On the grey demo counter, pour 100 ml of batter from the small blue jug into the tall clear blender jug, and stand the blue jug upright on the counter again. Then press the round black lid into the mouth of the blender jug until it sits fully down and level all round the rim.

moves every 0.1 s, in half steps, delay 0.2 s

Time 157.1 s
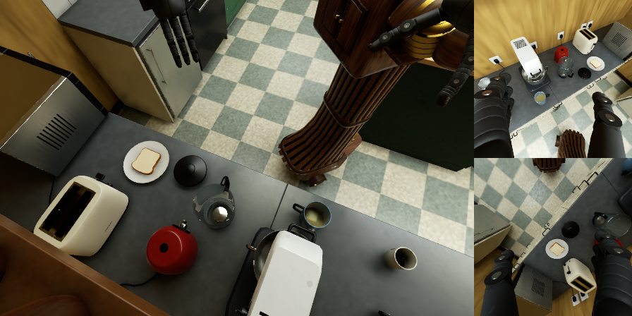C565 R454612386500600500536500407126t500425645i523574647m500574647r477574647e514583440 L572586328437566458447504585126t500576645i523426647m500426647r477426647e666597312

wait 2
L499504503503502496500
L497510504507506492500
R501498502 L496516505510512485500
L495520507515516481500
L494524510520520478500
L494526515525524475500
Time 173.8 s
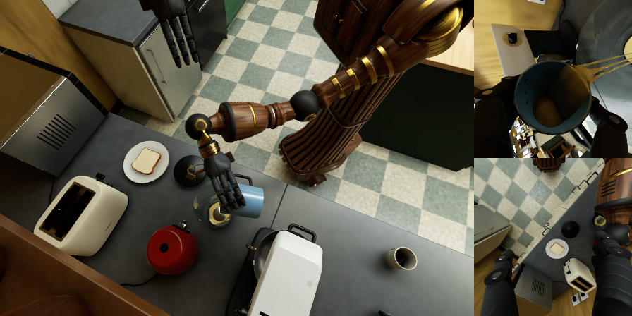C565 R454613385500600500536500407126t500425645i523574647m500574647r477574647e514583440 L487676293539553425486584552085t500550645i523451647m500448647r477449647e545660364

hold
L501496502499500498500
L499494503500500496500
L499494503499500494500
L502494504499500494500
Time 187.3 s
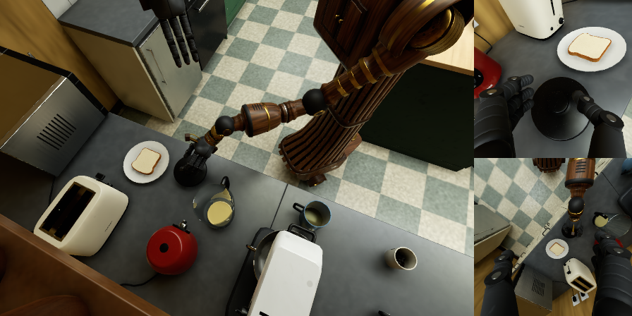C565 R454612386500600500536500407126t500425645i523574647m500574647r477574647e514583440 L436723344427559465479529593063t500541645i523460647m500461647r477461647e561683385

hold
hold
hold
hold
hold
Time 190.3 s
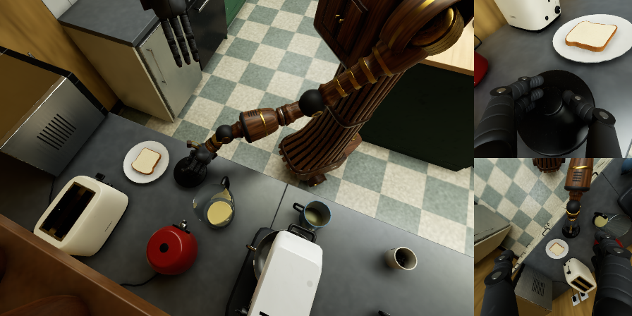C565 R455612386500600500536500407126t500425645i523574647m500574647r477574647e514583440 L434735344426558466479529593030t500524643i523477645m500477645r477466647e558680381

L502472499
L502446499t500494499i500499500m500499500r500513498
L506424494500498500500t500497500i500497501m500497501r500511498
L512406489500494500500
L514398483500488500500t500494498i500499500m500499500r500511498
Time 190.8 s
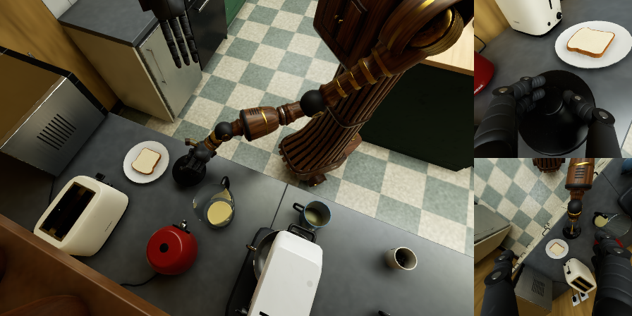C565 R454613385500600500536500407126t500425645i523574647m500574647r477574647e514583440 L434727343427559466479529593029t500525644i523479645m500479645r477466648e559682383

L513398482500484500500t500492497i500501499m500501499r500511498
L515396481500482500500t500490497i500502499m500502499r500512498
L515396481500480500500t500489497i500502500m500502500r500513498
R502500499 L517398473500478500500t500488497i500502500m500502500
L524404464499476498500r500514497
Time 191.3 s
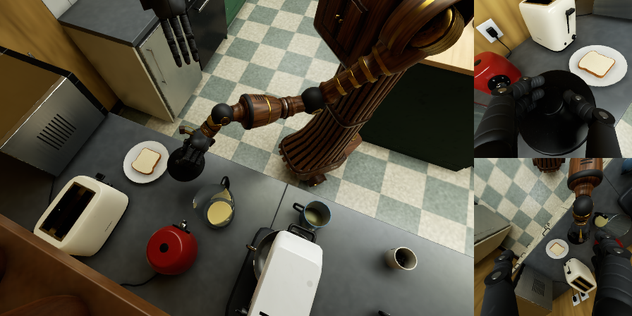C565 R454612386500600500536500407126t500425645i523574647m500574647r477574647e514583441 L438699338432559457468529590030t500526644i523478645m500478645r477467647e559682386

L532422450497476499500i500502500m500502500r500516497
R500498500 L544448435498478501500
L555470422500478500500
L559490420500478500500
L558502418500480500500
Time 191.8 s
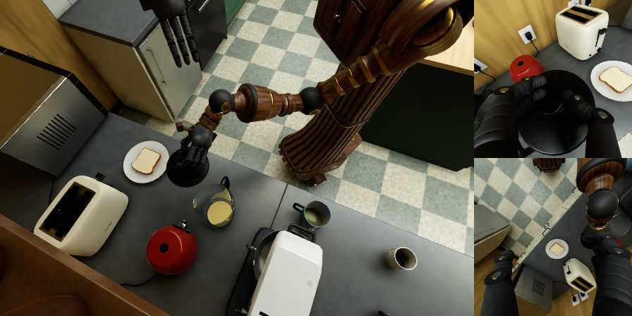C565 R454613386500600500536500407126t500425645i523574647m500574647r477574647e514583440 L447679324442559443449529581026t500524644i523480645m500481645r477466648e556678383

L558504418500482500500
L555504425500486500500
L545504437500492500500
L535502451499494498500
L524500469
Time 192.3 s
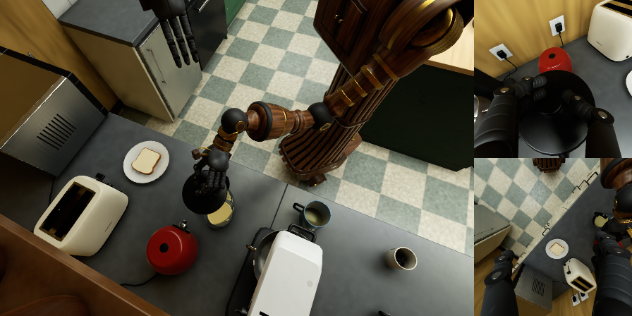C565 R454612386500600500536500407126t500425645i523574647m500574647r477574647e514583440 L463680302452559435437529572026t500524644i523481645m500481645r477466648e562682369

L513498486
L505498497
hold
hold
L500498500
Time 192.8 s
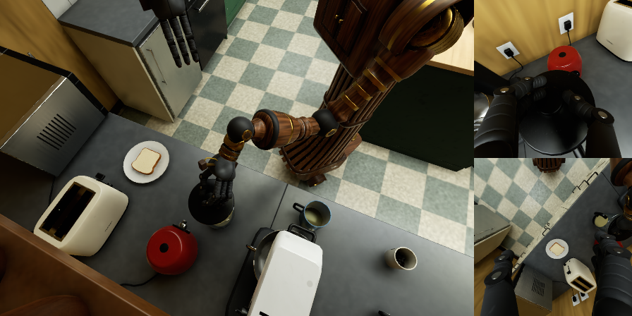C565 R454612386500600500536500407126t500425645i523574647m500574647r477574647e514583440 L467680296454559434436529571026t500524644i523481645m500481645r477466648e566683363

hold
R503498501 L503498501
R496500502 L499502503
L497508504
L500512504
